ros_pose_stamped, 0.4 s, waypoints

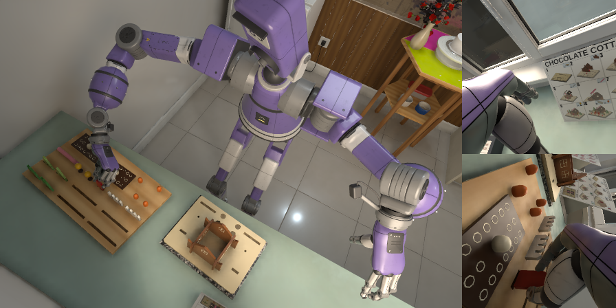R 497 -382 54, 66 -9 -74, 14 99 0, 11, tips 15 29 124, 16 67 125, 6 43 69, -10 40 61. L 463 399 397, 0 0 -100, -86 -50 0, 96, tips 15 12 123, 21 -106 124, 4 -106 125, -13 -107 122. Base. Camera 802 145 1057, -55 -16 -82, -47 87 14
right_pose: {position: {x: 0.4973, y: -0.3816, z: 0.0540}, orientation: {x: 0.064, y: 0.932, z: -0.024, w: 0.357}}
right_gripper: {position: 0.0111}
right_thumb: {thumb_x: 0.0151, thumb_y: 0.0289, thumb_z: 0.1240}
right_index: {index_x: 0.0159, index_y: 0.0668, index_z: 0.1248}
right_middle: {middle_x: 0.0061, middle_y: 0.0433, middle_z: 0.0688}
right_ring: {ring_x: -0.0099, ring_y: 0.0404, ring_z: 0.0608}
left_pose: {position: {x: 0.4630, y: 0.3993, z: 0.3967}, orientation: {x: 0.867, y: -0.499, z: 0.001, w: 0.001}}
left_gripper: {position: 0.0960}
left_thumb: {thumb_x: 0.0151, thumb_y: 0.0120, thumb_z: 0.1231}
left_index: {index_x: 0.0211, index_y: -0.1057, index_z: 0.1242}
left_middle: {middle_x: 0.0040, middle_y: -0.1062, middle_z: 0.1253}
left_ring: {ring_x: -0.0125, ring_y: -0.1069, ring_z: 0.1215}
base: {forward: 0.0000, left: 0.0000, turn_left: 0.000}

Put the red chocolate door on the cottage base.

right_pose: {position: {x: 0.4973, y: -0.3816, z: 0.0604}, orientation: {x: 0.064, y: 0.931, z: -0.024, w: 0.357}}
right_gripper: {position: 0.0000}
right_thumb: {thumb_x: 0.0160, thumb_y: 0.0406, thumb_z: 0.1212}
right_index: {index_x: 0.0171, index_y: 0.0559, index_z: 0.1220}
right_middle: {middle_x: 0.0061, middle_y: 0.0433, middle_z: 0.0639}
right_ring: {ring_x: -0.0099, ring_y: 0.0417, ring_z: 0.0569}
